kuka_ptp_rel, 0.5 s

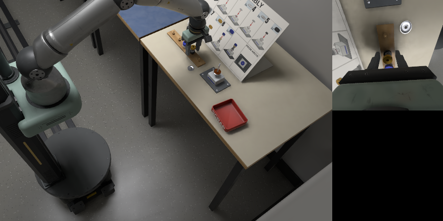R joints 13 52 8 74 -8 55 -94, 671 -89 32, 0 0 -100, -100 -1 0, 44. Torso joints 473. Base. Camera 6 -800 1030, 33 43 -84, 84 -54 5

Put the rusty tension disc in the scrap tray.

PTP_REL {A1 2.23, A2 -2.09, A3 0.43, A4 -1.90, A5 0.18, A6 3.99, A7 -2.25}
GRIP(47.0)
